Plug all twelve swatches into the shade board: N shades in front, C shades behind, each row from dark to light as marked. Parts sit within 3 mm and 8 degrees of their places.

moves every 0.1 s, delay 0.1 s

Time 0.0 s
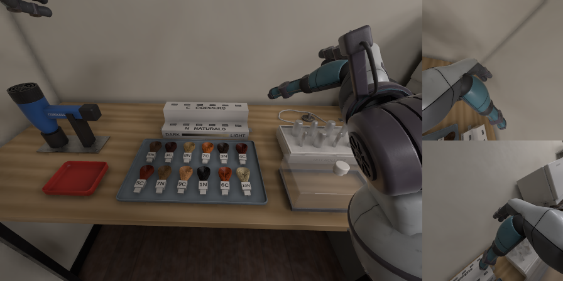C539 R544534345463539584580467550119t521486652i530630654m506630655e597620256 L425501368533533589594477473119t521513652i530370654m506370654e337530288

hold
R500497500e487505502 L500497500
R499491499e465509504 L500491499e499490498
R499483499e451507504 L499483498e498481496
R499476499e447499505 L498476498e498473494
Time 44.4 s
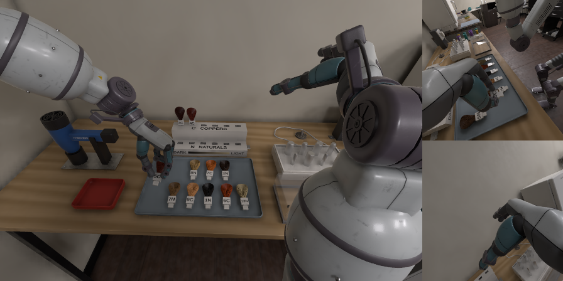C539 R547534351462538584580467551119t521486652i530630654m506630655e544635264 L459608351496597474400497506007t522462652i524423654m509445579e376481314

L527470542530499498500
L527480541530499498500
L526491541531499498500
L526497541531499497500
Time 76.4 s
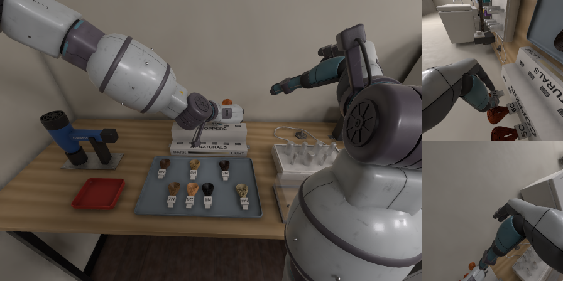C539 R547534351462539584580467551119t521486652i530630654m506630655e544635265 L514598413498548588400504496009t522463653i524423655m509444580e404498340

L502507499504499499500
L501505499503499499500i500505499
L501503499502499499500
hold
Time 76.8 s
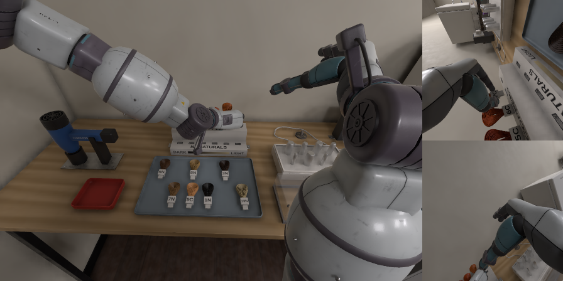C539 R547534351462539584580467551119t521486652i530630654m506630655e544635265 L515601413497543590400505494009t522463653i524423655m509444581e405503342

hold
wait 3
Li500504499
L500501500500500501500t500496499m500500501e497502500
L500502500e497507501
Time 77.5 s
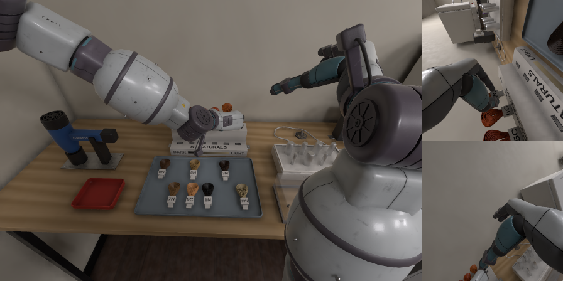C539 R547534351462539584580467551119t521486652i530630654m506630655e544635265 L515602412497543590400506494009t522463653i523423655m509444581e405504342

L500503500500500501500m500501501e494510501
L500503500i500503499m500501501e495509501
L500503500m500500501
L500501500
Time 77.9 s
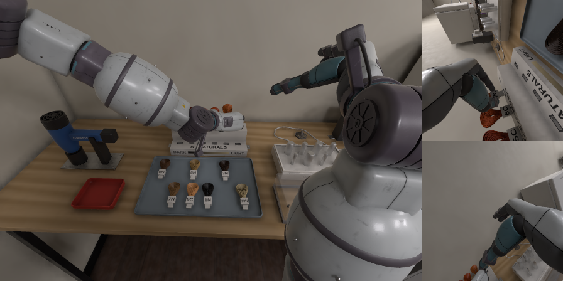C539 R547534351462539584580467551119t521486652i530630654m506630655e544635265 L515603412496543590400504494009t522463653i523423655m509445582e403507343

L500502499t501497499m500500501
hold
L500502500
hold
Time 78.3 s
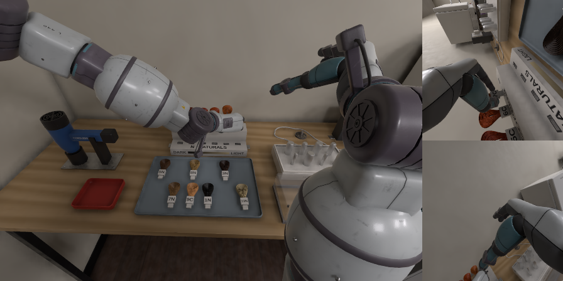C539 R547534351462539584580467551119t521486652i530630654m506630655e544635264 L515604412496543590400504494009t522463653i523423655m509445583e403508343

L500502500
L500502500
L500500500t500496500i500504499
Lt501495500i501505499
